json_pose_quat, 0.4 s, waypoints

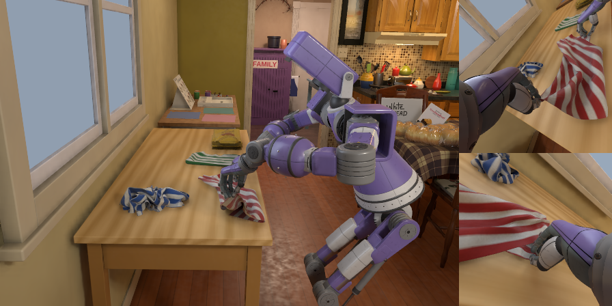R 448 -236 813, 5 -1 -100, 98 -16 5, 8, tips 16 39 121, 21 58 123, 4 65 124, -13 63 122. L 486 206 933, 7 -6 -100, -71 70 -9, 0, tips 15 -45 122, 21 -57 125, 4 -52 123, -13 -51 121. Base. Camera 517 1385 1450, -1 -95 -30, -100 1 2
{"right": {"position": [0.448, -0.236, 0.813], "rotation": [0.019, 0.763, 0.646, 0.018], "gripper": 0.008, "thumb": [0.016, 0.039, 0.121], "index": [0.021, 0.058, 0.123], "middle": [0.004, 0.065, 0.124], "ring": [-0.013, 0.063, 0.122]}, "left": {"position": [0.486, 0.206, 0.933], "rotation": [0.019, -0.386, 0.921, -0.040], "gripper": 0.000, "thumb": [0.015, -0.045, 0.122], "index": [0.021, -0.057, 0.125], "middle": [0.004, -0.052, 0.123], "ring": [-0.013, -0.051, 0.121]}, "base": [0.000, 0.000, 0.000]}

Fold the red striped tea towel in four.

{"right": {"position": [0.447, -0.236, 0.810], "rotation": [0.019, 0.763, 0.646, 0.017], "gripper": 0.021, "thumb": [0.015, 0.028, 0.124], "index": [0.021, 0.065, 0.125], "middle": [0.004, 0.066, 0.125], "ring": [-0.013, 0.066, 0.122]}, "left": {"thumb": [0.017, -0.054, 0.119], "index": [0.020, -0.048, 0.122], "middle": [0.004, -0.052, 0.124], "ring": [-0.013, -0.052, 0.121]}}
